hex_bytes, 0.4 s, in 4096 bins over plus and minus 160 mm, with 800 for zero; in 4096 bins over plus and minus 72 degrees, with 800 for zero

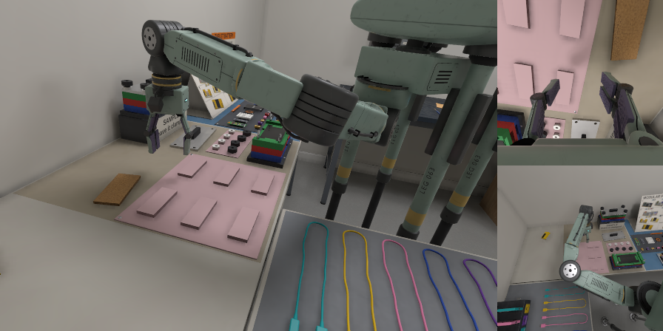R -167 298 643, 1 100 1, -99 1 10, 70. Base. Camera 381, 4 46 89, 100 -9 0

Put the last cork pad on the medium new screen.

B0FB5292F8058097B86A5800800800
